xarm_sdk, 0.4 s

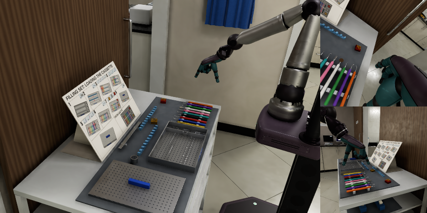R 466 -110 1035, -1 0 -100, 100 1 -1, 72, tips 15 -12 123, 15 105 124, 6 44 74, -10 40 66, -21 39 60. Base. Camera 58 1297 1646, 38 -79 -48, -89 -45 5
arm.set_servo_cartesian([466.2, -110.5, 1034.9, -179.5, -0.2, 90.3])
arm.set_gripper_position(636)
arm.move_thumb(15.1, -12.3, 123.0)
arm.move_index(15.5, 105.5, 123.8)
arm.move_middle(5.9, 43.6, 74.1)
arm.move_ring(-10.1, 40.4, 66.2)
arm.move_little(-21.4, 39.2, 59.9)
base.move(0.0, 0.0, 0.0)

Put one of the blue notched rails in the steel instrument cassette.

arm.set_servo_cartesian([470.2, -46.2, 1026.1, -174.9, -2.1, 94.8])
arm.set_gripper_position(635)
arm.move_thumb(14.9, -12.0, 123.1)
arm.move_index(15.7, 105.6, 124.2)
arm.move_middle(5.9, 43.6, 74.0)
arm.move_ring(-10.1, 40.6, 66.2)
arm.move_little(-21.1, 38.9, 60.5)
base.move(-0.1, -0.2, 0.0)
